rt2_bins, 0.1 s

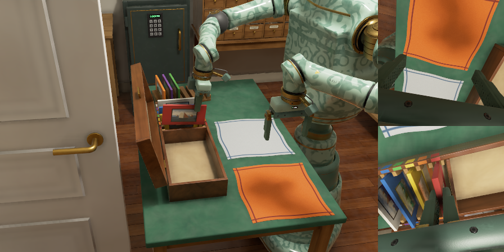R 530 -47 964, 13 -2 -99, 19 98 0, 8. L 368 274 1018, -1 -1 -100, 98 -18 -1, 110. Base. Camera 965 1039 1657, -29 -78 -55, -94 35 0

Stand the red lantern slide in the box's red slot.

0 127 128 127 127 130 128 255 128 128 128 128 128 128 0 128 128 128
